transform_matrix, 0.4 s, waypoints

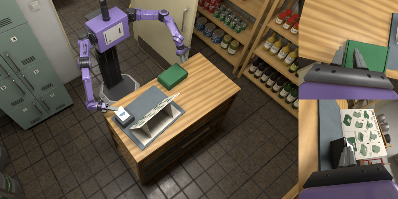R 623 -382 962, 71 68 -21, 28 1 96, 0. L 673 340 1045, 47 0 -88, 0 -100 0, 32. Base. Camera 1510 -774 2583, -41 34 -85, 66 75 -2
right matrix: -0.652 0.276 0.706 0.623 0.737 0.011 0.676 -0.382 0.179 0.961 -0.211 0.962; gripper: 0.000
left matrix: 0.884 0.000 0.468 0.673 0.000 -1.000 0.000 0.340 0.468 0.000 -0.884 1.045; gripper: 0.032
base: 0.000 0.000 0.000

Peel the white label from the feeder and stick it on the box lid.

right matrix: -0.651 0.266 0.711 0.585 0.738 0.005 0.675 -0.357 0.176 0.964 -0.199 1.011
left matrix: 0.884 0.000 0.468 0.672 0.000 -1.000 0.000 0.341 0.468 0.000 -0.884 1.045
